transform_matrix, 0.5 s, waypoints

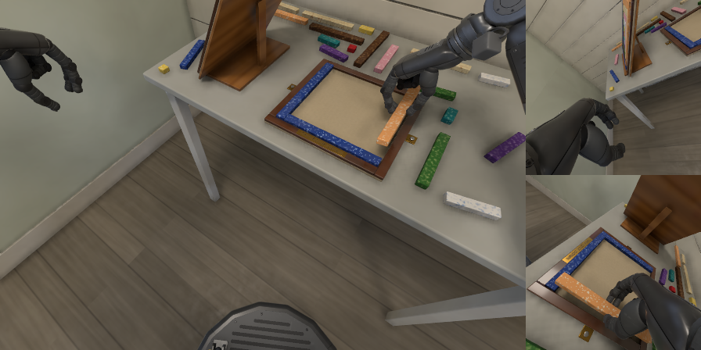R 598 -237 862, -15 -12 -98, 48 86 -18, 18, tips 15 30 124, 24 63 125, 6 63 125, -10 41 57, -21 41 52. L 478 406 952, 0 0 -100, -99 17 0, 34, tips 15 -23 125, 24 -72 126, 7 -71 126, -10 -40 66, -21 -39 59. Base. Head 6 47. Camera 158 10 1240, 54 7 -84, 10 -99 -2
right matrix: -0.864 0.480 -0.152 0.598 0.498 0.859 -0.121 -0.237 0.073 -0.180 -0.981 0.862; gripper: 0.018; thumb: 0.015 0.030 0.124; index: 0.024 0.063 0.125; middle: 0.006 0.063 0.125; ring: -0.010 0.041 0.057; little: -0.021 0.041 0.052
left matrix: -0.167 -0.986 0.005 0.478 -0.986 0.167 0.000 0.406 -0.001 -0.005 -1.000 0.952; gripper: 0.034; thumb: 0.015 -0.023 0.125; index: 0.024 -0.072 0.126; middle: 0.007 -0.071 0.126; ring: -0.010 -0.040 0.066; little: -0.021 -0.039 0.059
base: 0.000 0.000 0.000
head: 0.106 0.821

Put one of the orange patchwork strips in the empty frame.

right matrix: -0.862 0.485 -0.147 0.598 0.502 0.857 -0.114 -0.238 0.071 -0.172 -0.983 0.851; gripper: 0.003; thumb: 0.015 0.039 0.122; index: 0.023 0.058 0.124; middle: 0.006 0.059 0.124; ring: -0.010 0.043 0.056; little: -0.021 0.042 0.051
left matrix: -0.167 -0.986 0.005 0.479 -0.986 0.167 0.001 0.406 -0.001 -0.005 -1.000 0.952; thumb: 0.015 -0.022 0.125
